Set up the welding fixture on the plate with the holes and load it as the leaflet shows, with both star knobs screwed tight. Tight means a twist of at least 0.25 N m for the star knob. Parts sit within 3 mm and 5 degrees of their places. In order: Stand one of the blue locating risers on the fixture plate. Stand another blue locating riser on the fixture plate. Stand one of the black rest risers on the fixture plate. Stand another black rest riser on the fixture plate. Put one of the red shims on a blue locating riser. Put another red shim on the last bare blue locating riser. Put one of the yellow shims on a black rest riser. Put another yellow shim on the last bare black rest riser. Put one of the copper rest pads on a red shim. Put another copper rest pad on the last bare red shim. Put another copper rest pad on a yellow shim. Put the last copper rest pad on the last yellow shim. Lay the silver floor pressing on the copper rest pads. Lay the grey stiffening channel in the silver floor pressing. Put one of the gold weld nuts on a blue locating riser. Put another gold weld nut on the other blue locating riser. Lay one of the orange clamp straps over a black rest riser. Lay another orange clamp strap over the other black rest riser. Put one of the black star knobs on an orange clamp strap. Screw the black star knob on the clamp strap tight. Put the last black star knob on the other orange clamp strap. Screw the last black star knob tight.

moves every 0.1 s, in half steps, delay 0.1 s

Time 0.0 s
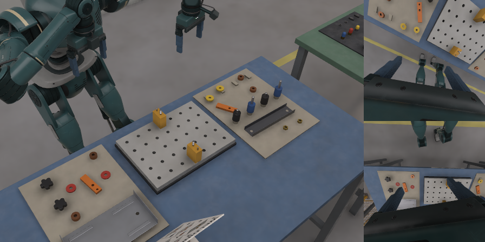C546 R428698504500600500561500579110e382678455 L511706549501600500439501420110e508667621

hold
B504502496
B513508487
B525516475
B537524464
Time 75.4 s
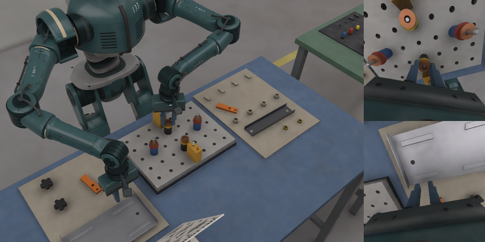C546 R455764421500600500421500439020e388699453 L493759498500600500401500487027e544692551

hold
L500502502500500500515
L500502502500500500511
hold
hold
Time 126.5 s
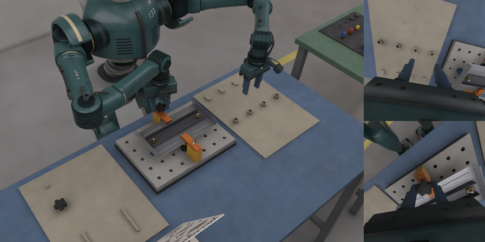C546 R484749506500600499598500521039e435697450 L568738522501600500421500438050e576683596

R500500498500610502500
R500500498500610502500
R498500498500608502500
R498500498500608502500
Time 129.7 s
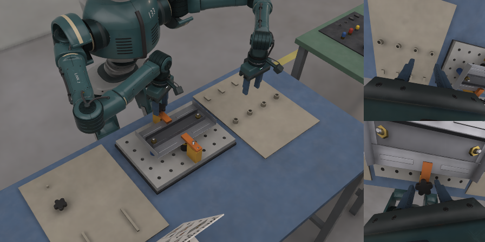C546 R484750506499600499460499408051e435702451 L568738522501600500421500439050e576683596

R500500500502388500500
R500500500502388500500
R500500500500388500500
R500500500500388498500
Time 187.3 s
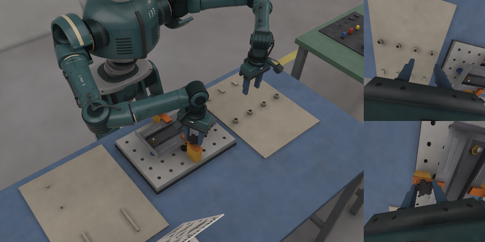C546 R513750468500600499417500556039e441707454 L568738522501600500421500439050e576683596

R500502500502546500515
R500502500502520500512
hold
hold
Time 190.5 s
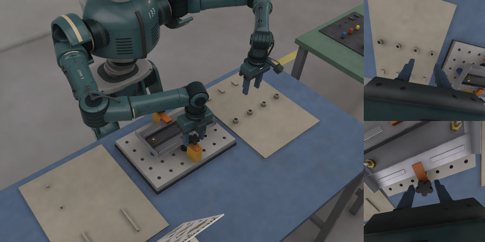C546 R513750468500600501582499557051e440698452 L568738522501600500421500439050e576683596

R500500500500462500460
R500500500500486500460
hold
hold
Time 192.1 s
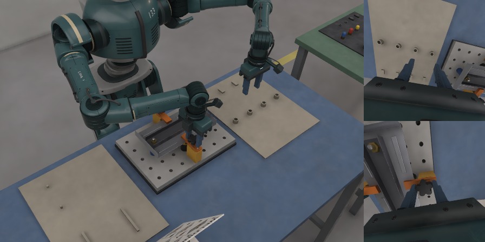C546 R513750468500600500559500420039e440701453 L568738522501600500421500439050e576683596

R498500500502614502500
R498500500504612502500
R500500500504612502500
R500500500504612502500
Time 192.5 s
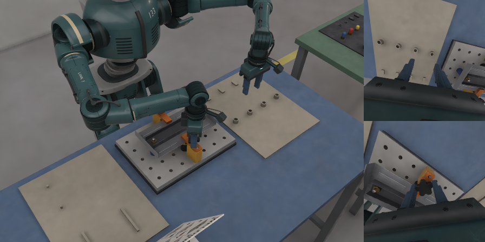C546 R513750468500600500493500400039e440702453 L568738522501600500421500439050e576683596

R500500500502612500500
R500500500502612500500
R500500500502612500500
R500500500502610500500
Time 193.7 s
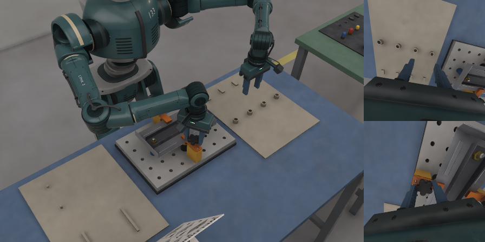C546 R514750469500600501409500542039e440707454 L568738522501600500421500438050e576683596

hold
hold
R498500500500516500500
R498500500500530500500
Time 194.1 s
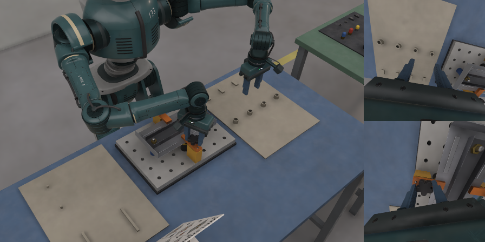C546 R514750468501600501413500548038e440707454 L568738522501600500421500439050e576683596

R498500500502536500500
R498500502502536502500
R498500502502526502500
R498500502500514500500
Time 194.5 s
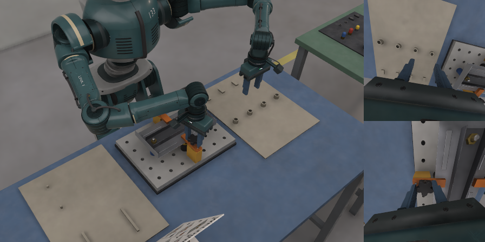C546 R513750468501600501424500565038e440708454 L568738522501600500421500439050e576683596

hold
hold
R500500502500504500515
R500500502500504500513
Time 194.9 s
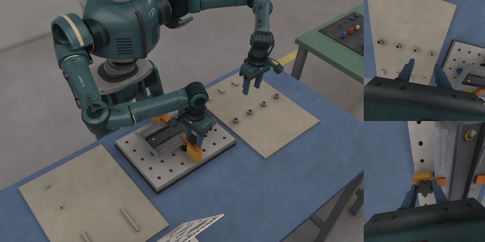C546 R513750468501600501427500569038e440708454 L568738522501600500421500439050e576683596

R500500502
hold
R500498500
R500482500
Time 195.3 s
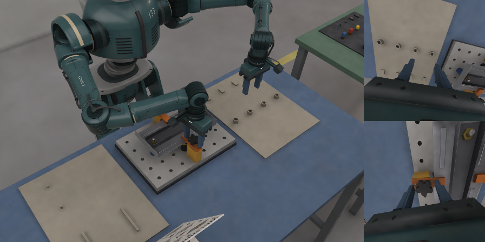C546 R513750468501600501429500570051e440708454 L568738522501600500421500439050e576683596

R496464498
R476450486
R450446469e456460474
R428456455e430462467
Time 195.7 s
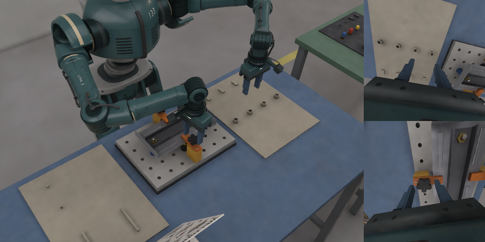C546 R511744467501600500429500570051e439705453 L568738522501600500421500439050e576683596

R415474449e412474469
R409488447e404480475
R409492445e402472481
R409494445500500502500
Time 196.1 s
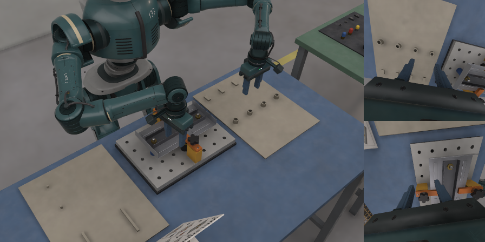C546 R495738458501600500429501570051e422699447 L568738522501600500421500439050e576683596

R409492445
R409494445
R407494445500500502500
R407494445
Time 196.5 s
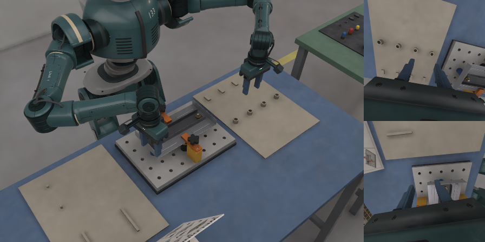C546 R476736446501600500429500570051e402696445 L568738522501600500421500439050e576683596

R409494445
R413498447
R420504451
R442512465
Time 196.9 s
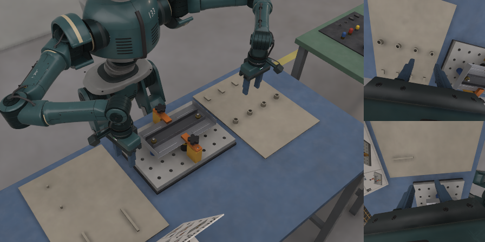C546 R459735436501600501428500570051e385695449 L568738522501600500421500439050e576683596

R466516480
R486512492
hold
hold
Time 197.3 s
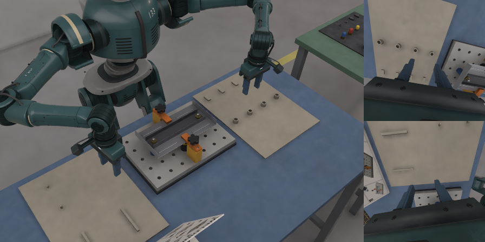C546 R449738430500600501428500570051e378695451 L568738522501600500421500438050e576683596

hold
hold
hold
hold
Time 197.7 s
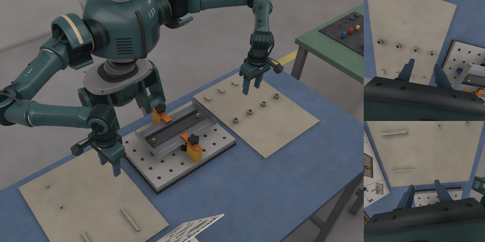C546 R448738430500600501429500570051e378695451 L568738522501600500421500438050e576683596

hold
hold
hold
hold
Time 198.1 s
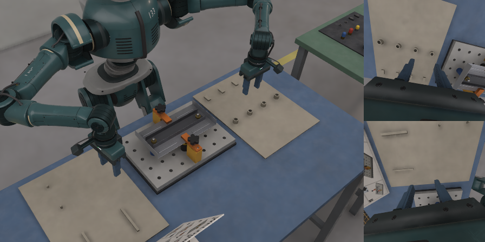C546 R449738430500600500429500570051e378695451 L568738522501600500421500439050e576683596

done
